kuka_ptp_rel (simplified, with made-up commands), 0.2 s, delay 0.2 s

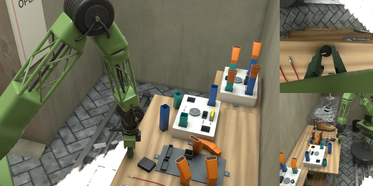R joints -2 39 129 0 11 31, 667 17 3, 0 0 -100, 49 87 0, 29. Torso joints 563. Base. Camera 239 -874 1049, 38 72 -58, 89 -46 1

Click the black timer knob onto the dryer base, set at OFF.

PTP_REL {A1 -0.11, A2 -2.21, A3 -1.02, A4 0.03, A5 3.27, A6 -1.92}
GRIP(16.8)
